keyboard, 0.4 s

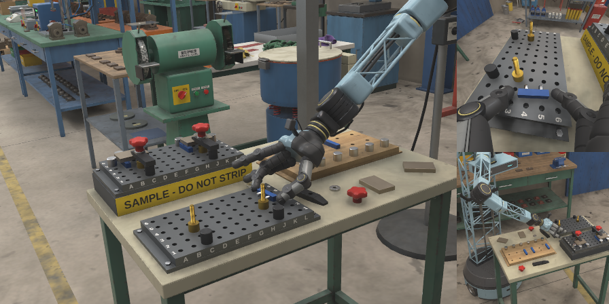R 70 529 1137, -67 55 -50, -60 1 80, 69, tips 0 -47 176, 30 124 157, 0 45 178, -30 124 157. Camera 570, -2 35 94, 100 6 0

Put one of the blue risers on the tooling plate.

> f2 x7 thumb 0 4 1 middle 0 -5 0
